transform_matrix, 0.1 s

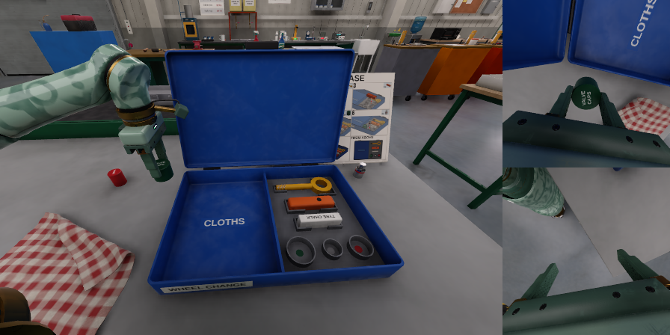R 390 -328 148, 1 0 -100, 98 18 1, 110. L 446 400 121, 1 0 -100, -87 -48 -1, 48. Base. Head 25 39. Camera 220 37 401, 71 33 -62, 43 -90 0
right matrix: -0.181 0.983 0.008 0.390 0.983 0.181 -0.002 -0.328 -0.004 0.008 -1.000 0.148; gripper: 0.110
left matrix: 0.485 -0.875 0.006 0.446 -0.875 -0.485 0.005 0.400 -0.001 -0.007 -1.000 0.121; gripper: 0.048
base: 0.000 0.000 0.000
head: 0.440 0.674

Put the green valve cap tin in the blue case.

right matrix: -0.181 0.983 0.009 0.390 0.983 0.181 -0.002 -0.328 -0.003 0.008 -1.000 0.148
left matrix: 0.484 -0.875 0.004 0.444 -0.875 -0.484 -0.004 0.342 0.005 -0.002 -1.000 0.121; gripper: 0.043
head: 0.438 0.673
